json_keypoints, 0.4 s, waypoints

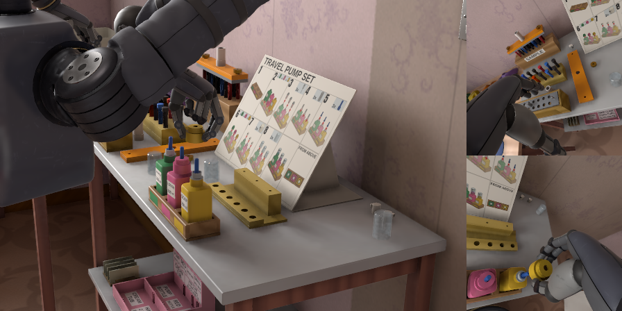R 350 -88 1024, 0 0 -100, 65 -76 0, 27, tips 16 25 124, 24 67 125, 6 66 125, -10 42 56, -22 42 51. L 397 395 1081, 0 0 -100, -100 0 0, 96, tips 15 12 123, 21 -106 124, 4 -106 125, -13 -107 122, -28 -104 102. Base. Camera -428 -1013 1413, 65 68 -34, 73 -68 1
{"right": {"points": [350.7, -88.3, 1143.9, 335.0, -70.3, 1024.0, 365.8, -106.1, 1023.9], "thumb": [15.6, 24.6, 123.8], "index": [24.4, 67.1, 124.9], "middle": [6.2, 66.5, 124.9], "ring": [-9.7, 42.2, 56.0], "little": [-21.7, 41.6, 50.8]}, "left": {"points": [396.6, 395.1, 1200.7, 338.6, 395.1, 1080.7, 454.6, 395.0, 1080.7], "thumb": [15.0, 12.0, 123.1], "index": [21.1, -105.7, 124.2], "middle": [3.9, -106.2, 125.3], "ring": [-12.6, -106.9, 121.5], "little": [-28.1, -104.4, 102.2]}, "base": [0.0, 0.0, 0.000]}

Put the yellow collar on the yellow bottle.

{"right": {"points": [352.6, -88.9, 1105.1, 341.7, -76.3, 985.2, 363.2, -101.3, 985.1], "thumb": [17.2, 44.1, 118.5], "index": [22.7, 57.3, 122.2], "middle": [5.9, 55.9, 121.1], "ring": [-9.9, 41.6, 57.3], "little": [-21.3, 41.6, 50.8]}, "left": {"points": [397.4, 395.1, 1200.4, 339.3, 395.1, 1080.4, 455.3, 395.0, 1080.4]}, "base": [0.3, 0.0, 0.000]}
